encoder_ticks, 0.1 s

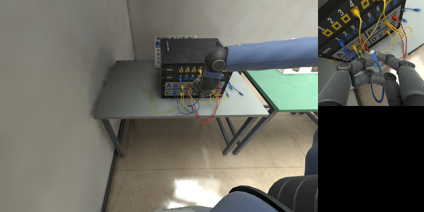R joints 103 63 -113 133 -77 -44 -59, 701 -407 1028, 62 -23 -75, -67 -65 -35, 0, tips 0 -2 170, 15 24 176, -15 -24 119. Torso joints 756. Base. Head -14 46. Camera 133 -27 1572, 67 -16 -72, -24 -97 0
3225,2760,767,3556,1167,1546,1375,0,0,-2,170,15,24,176,-15,-24,119,756,0,0,2048,1892,2574

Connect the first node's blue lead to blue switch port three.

3244,2723,717,3516,1206,1505,1274,0,0,15,159,15,0,167,-15,-25,119,756,0,0,2048,1893,2573
